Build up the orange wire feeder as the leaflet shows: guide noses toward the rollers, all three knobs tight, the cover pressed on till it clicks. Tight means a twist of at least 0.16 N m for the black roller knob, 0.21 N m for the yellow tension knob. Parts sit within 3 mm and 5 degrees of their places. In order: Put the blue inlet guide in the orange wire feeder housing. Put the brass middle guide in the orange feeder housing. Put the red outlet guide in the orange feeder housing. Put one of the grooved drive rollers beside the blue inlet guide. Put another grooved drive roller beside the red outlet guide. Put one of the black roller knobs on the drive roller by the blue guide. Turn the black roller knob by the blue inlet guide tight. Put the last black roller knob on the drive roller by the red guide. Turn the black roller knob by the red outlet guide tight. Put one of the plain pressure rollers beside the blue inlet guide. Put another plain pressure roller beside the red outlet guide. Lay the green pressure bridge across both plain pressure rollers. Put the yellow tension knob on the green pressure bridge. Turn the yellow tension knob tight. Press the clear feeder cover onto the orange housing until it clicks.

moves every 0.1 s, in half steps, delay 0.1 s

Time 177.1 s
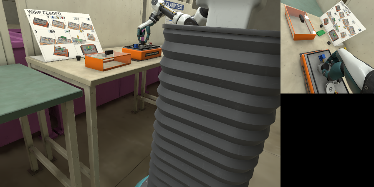C523 R507533554500600499402500522010t515530624i515566625m507544570r490540562l479539556e576505491

R500498498500608500500m500500497r500500497l500500498
R500496498502612500500m500500497r500500497l500501498
R502496498502614498500
R502496500500618498500m500500497r500501497l500501498
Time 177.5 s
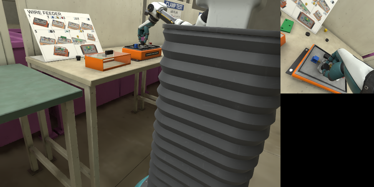C523 R507533554500600499448501586010t516529624i515566625m507544567r490540559l479540554e570514479

R502498500500618498500
R502498498500620498500m500500497l500501498
R502496498500618498500m500501498r499501499
R500496498500616498500
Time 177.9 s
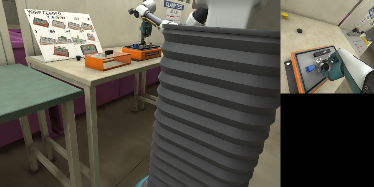C523 R507533555499600499520502598011t516529624i515565625m507544563r490541557l478541552e552510473

R500496498502604496500
R502496498502580498500i503481494r500501499
R502496496502552498500
R502496496500526500500
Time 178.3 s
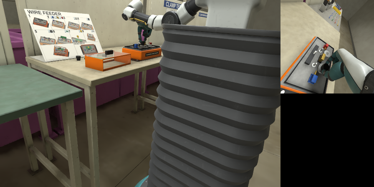C523 R507533555500600500571500570011t516529624i515565625m507545563r490542556l478542551e540499476

hold
hold
Rt501519494r500501500
R502496496500498500500t500509498i501491498
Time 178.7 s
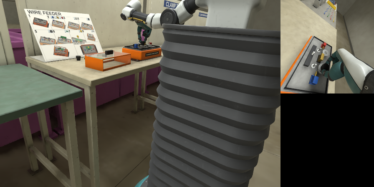C523 R507533555500600500574500567011t516529624i515565625m507545563r490543556l478542551e539498477

R502496498500494500500t500499500i500501500r500499500
R502496498500474500500t500498500i500502500r500499500
R500498496500448500500t500496500i500504500
R500498496500416500500
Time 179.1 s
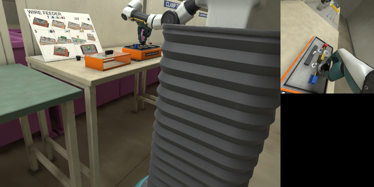C523 R507533555500600499555501584017t516525624i515568625m507545563r490542556l478542551e543502475

R502496498500390500500m500500501r500500501l500500501
R502496498500380502500t499499500i500501500m500499505r500500503
R502496498502378502500m500500506r500499503l501498505
R500494496502378502500m499500506r500499507l500499503
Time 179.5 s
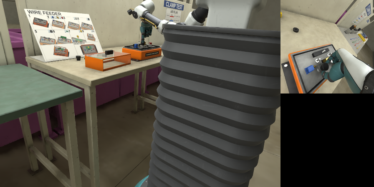C523 R507533555501600499484501599018t515524624i515570626m507544567r490541559l478541553e559514473

R498494496500380502500m499500502
R498494496500384502500m500500502l501498503
R500496496500384502500m500500502r500500502l501498503
R500494498498386502500l501499503
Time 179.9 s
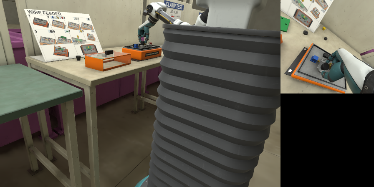C523 R507533554502600500415501553019t515524624i515570626m506544571r490541565l479538557e575511484

R500494498498390502500m500500502r500500501
R500494498498396502500m500500502
R500494496498404502500l500501501
R498492496498410502500m500500502
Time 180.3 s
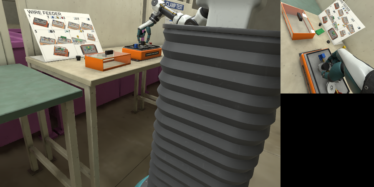C523 R508533555501600500402501482019t515524624i515571626m506544573r490541566l479539559e571499495

R498492496500430502500
R501494494500450502500
R503496494500474500500
R502494496
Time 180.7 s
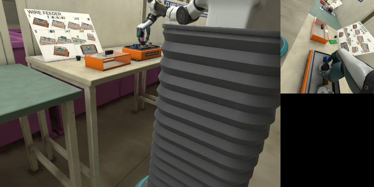C523 R507533554500600500416500446019t515524624i515571626m506544574r490541566l479539560e562489500

R500496496500500500500
hold
R500496496
hold
Rt500505500i500494500
hold
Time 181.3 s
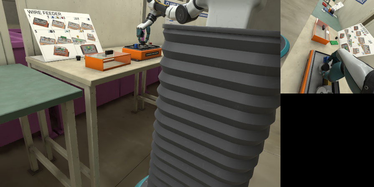C523 R507533554500600500416500446015t515526624i515568626m506544574r490541566l479539560e561489500

R502496498500502500500t500505500i500494500
Rt500504500i500499500
R502496498500508500500t500504499i501493498
R500496498500530500500t500511497i502485496m500500497r500500498l500500498
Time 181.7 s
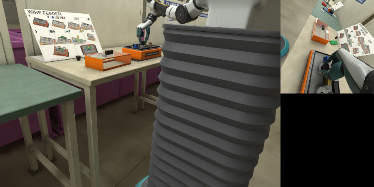C523 R507533554500600500414500448012t515529625i515567626m506544574r490541566l479539560e562489500

R500496498500554500500t501518494i503478493r500500497
R502496498502578500500t502519494i503479493m500500497r500500497l501500497
R502496498502594500500m500500497r500500497
R502496498500602500500m500500497r500500497l501501498
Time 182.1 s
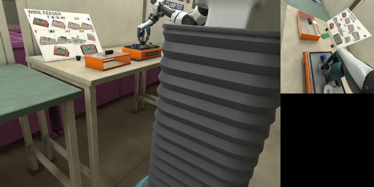C523 R507533554500600500400500496010t515530624i515566626m507544570r490541562l479539556e574502494

R500496498500606500500m500500497r500500497l500500498
R500496498500608500500m500500497r500500497l500500498
R500496498502614498500
R502496500502618498500m500500497r500501497l500501498
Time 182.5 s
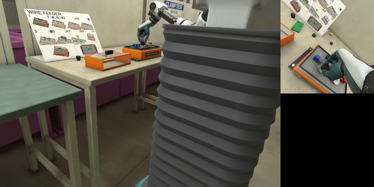C523 R507533554500600499434501575010t516529624i515566626m507544566r490541559l479540554e573513482

R502496498500616498500
R502496498500616498500t501517494m500500497l500501498
R502496498500620498500t500512496i503485495m500501498r499501499
R502496498502620498500t500513496i503484495m500501498l500501499
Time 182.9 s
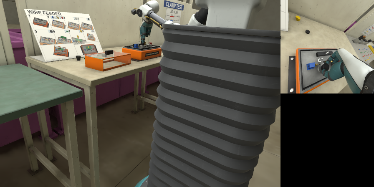C523 R507533555499600499501502600011t516529624i515565625m507545563r490542557l478541552e556512473

R500496498502616496500i502485496r500501499
R500496496500602496500t500515496r500501499
R500496496500574498500t501514496
R502496496500548500500t501515496
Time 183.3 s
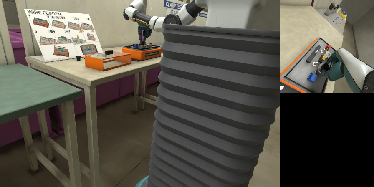C523 R507533555500600500566500575012t515528624i515565626m507545562r490543556l478542551e541501475

R502496496500524500500t501512497i501487496
Rt501509498i501491498
Rt501511497i502489497
Rt501513496i502487496
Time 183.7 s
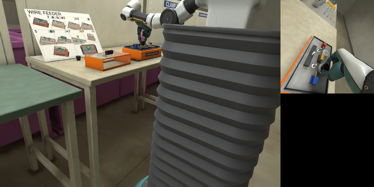C523 R507533555500600500574500567012t516528624i515565625m507545562r490543556l478542551e539498477

hold
Rt500506499i500494499
R500496496500496500500t500499500i500501500
R500496496500480500500t500497500i500503500
R500496496500456500500t500495500i500504500
R502496498500426502500i500503500
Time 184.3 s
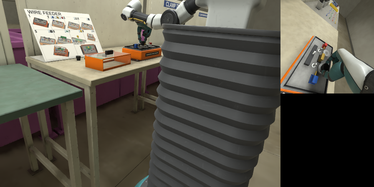C523 R507533555500600499564500577017t516525624i515568626m507545562r490543556l478542551e542501475

R502496498500398502500t500498500i500503500m500500501r500500501
R502496498500384500500i500501500m500499505r500497503l500500503
R502496498502378500500m500499506r500498506l501498505
R500496498502380502500m500500506r500500504l500499503
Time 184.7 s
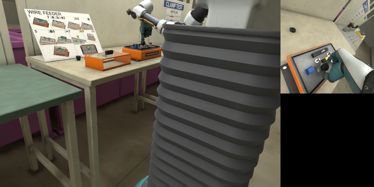C523 R507533555501600499480501598019t516523624i515570626m507544568r490540560l479540555e557513473

R500496496500380502500m499500505r500500503l500500502
R500494496500382502500m499500502r500500502l500500502
R500494496500382502500m500500502r500500502
R500494498498384502500m500500502r500500502l500500502
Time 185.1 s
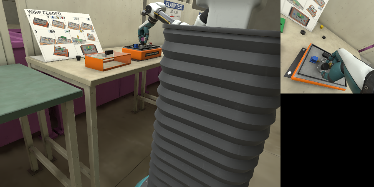C523 R507533554502600501413501549019t516523624i515571626m506544571r490541563l478540557e574512483

R500494498498390502500r500500502l500500501
R500494498498394504500m500500502r500500502
R500494496498402502500r500500502l500499501
R500494496498408502500
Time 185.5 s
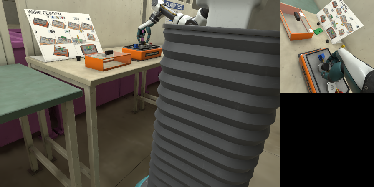C523 R507533555501600500402501478019t516523624i515571626m506544573r490541566l478540558e572500495

R500494496498424502500m500500501l501499501
R500494496500446502500
R501494494500468500500
hold
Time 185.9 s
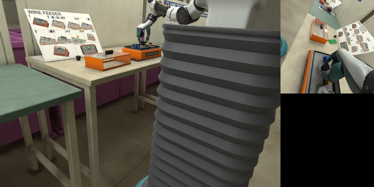C523 R507533554500600500416500446019t516523624i515571626m506544574r490541566l479539559e562489500

hold
hold
hold
R500496498t500504500i500494499
R500496498500502500500
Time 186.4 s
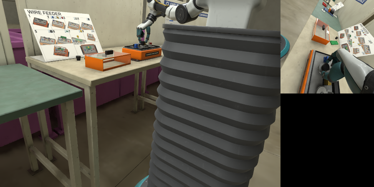C523 R507533554500600500416500446019t516523624i515570626m506544574r490541566l479539559e561488500

Rt500504500i500495500
R502496496500506500500t500503500i500501500
R502496498500526500500t499503500
R502496498500552500500i500495499
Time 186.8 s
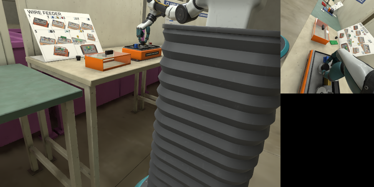C523 R507533555500600499412500453014t515528624i515568625m506544574r490541566l479539559e563491499

R502496496500576500500t500507498i501488497m500500498r500500498l500500499
R500496496502592500500t502510497i502485496m500500497r500500497l500500497
R500498496502600500500t502511497i502484496m500500497r500500497l501500497
R500498498500604500500t502513496i502483495m500500497r500500497
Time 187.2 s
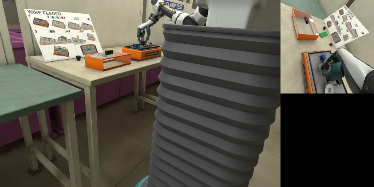C523 R507533554500600500401500513011t515529624i515566625m506544571r490540563l479539557e576505491

R500496498500608500500t503516495i503481494m500500497r500500497l501501498
R500496498500612498500t503517495i503480494m500500497r500500497l500500498
R500496498502616498500m500500497r500500497l500500498
R500496498502616498500m500500497r500500497l500500498
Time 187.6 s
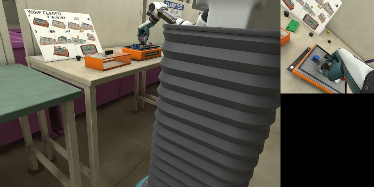C523 R507533555500600499432501573011t515529624i516566625m507544568r490540560l479540554e570514479

R500498498500616498500m500500497l500501498
R500498498500620498500
R500496498500616498500m500500497r500501498l500501499
R498496498502584498500
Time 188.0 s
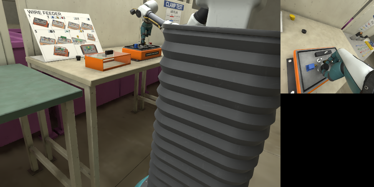C523 R507533555499600499509501600011t516529624i515565625m507544565r490540558l479541552e552511472

R500496498500554498500
R500496498500536498500i503482494m500501499r499501499l500501499
R500496498500536498500
R500496496500536500500
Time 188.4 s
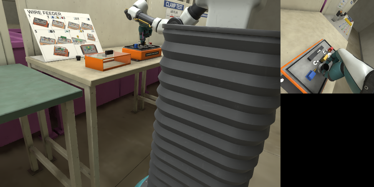C523 R507533555500600500551500586011t515528624i516564625m507545562r490542556l478542551e545505474

R500496498500536500500
R498496498500536500500
R500496498500536500500
R500496496500524500500
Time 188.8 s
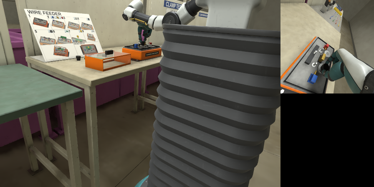C523 R507533555500600500569500572011t514528624i516565625m507545562r490542556l478542551e540499476

hold
hold
R500496498500498500500t503513496i502487496r500501500
R500496498500494500500t501504499i500496499
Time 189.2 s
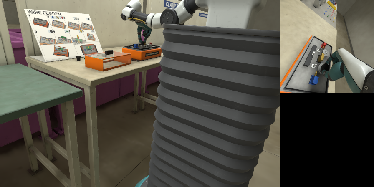C523 R507533555500600500574500568012t515528624i516565625m507545562r490542556l478542551e539498477

R500496498500474500500t500499500i500501500r500499500
R500496498500448500500t500497500i500503500r500499500
R500498496500418500500t500496500i501504500
R502498496500392500500
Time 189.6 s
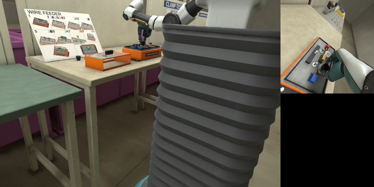C523 R506533555500600499537501593018t515524624i516569625m507545562r490541556l478542551e546506473

R504496496500380500500i500502500m500499503r500499502l500499501
R504494498502378502500m500499505r500499504
R500496496502380502500i499500500m500499506l501498505
R500496496500382502500m500500506r500500506l501499504
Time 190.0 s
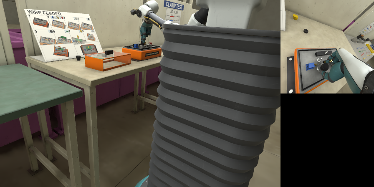C523 R507533555501600500463500593019t515523624i516570625m507544567r490540559l478540553e564515475

R500496496500384502500m500500506
R500496496498384502500m500500502r500500504l500500502
R500496496498386502500m500500502
R500494498498390502500m500500502r500500502l500500502
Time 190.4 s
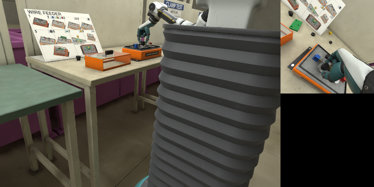C523 R507534554501600500406501534019t515523624i515570626m507544572r490540565l478540557e576509488

R502494498498398502500l500500502
R502494498500404502500
R500494496500414502500
R500494496498430502500
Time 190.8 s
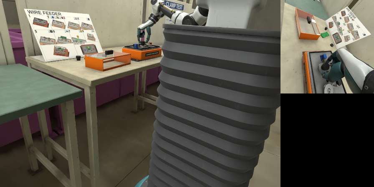C523 R507533555500600500408500461019t515523624i515570626m507544574r490540566l478540559e568496497

R501494494498450500500l501499501
R503496494500474500500
R502494496
hold
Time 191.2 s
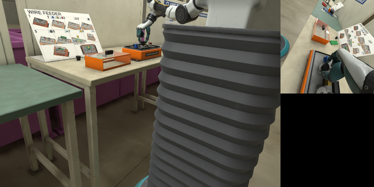C523 R507533554500600500416500446019t515523624i515570626m507544574r490540566l479539560e561489500

hold
Rt500501500i499498500
Rt501504500i500495500
Rt500504500i500494500
R500496496500502500500t500504500i500499499
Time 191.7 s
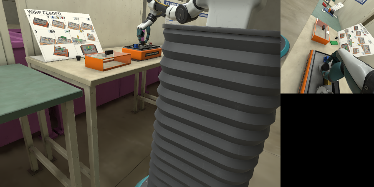C523 R507533554500600500416500446015t515526624i515568626m507544574r490540566l479539560e561488500

R500496498500504500500t500503500i500500499
R502498498500518500500t500499500i500497499
R502496496502540500500t501510497i502485496m500500499r500500498l500500499
R502498496502566498500t501517495i503479494m500500497r500500497l500500497
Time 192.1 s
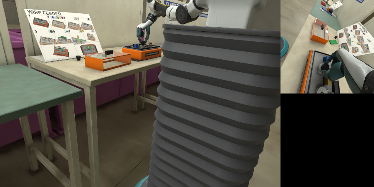C523 R507533555500600500411500454013t515527624i515567625m507544574r490540566l479539559e565493498

R502496498500588498500t502519494i503478493r500500497l501500497
R502496498500598500500t503523492i504475491m500500497r500500497l501501497
R502496498500594502500t504526490i505472489m500500497r500500497
R502496498502582500500t504528489i506469487m500500497r500500497l500500498
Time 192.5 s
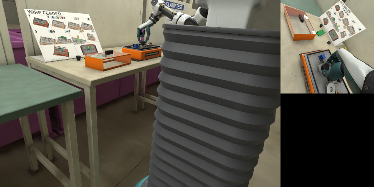C523 R507533554500600499402500521010t515530623i516565625m507544569r490540561l479540555e576506490

R502496498502560500500t504528489m500500497r500500497l500500498
R502496498502542500500m500500497l500500498
R502496500500534498500m500500497r500501497l500501498
R502496500500532498500
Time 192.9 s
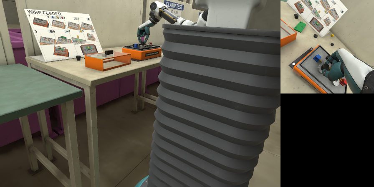C523 R507533554500600500415500553010t515530624i515565625m507544566r490540558l479540553e575511485

R502496498500530498500m500501497l500501499
R502496498500530500500r499501499l500501499
R502496498500530500500
R502496498502532498500
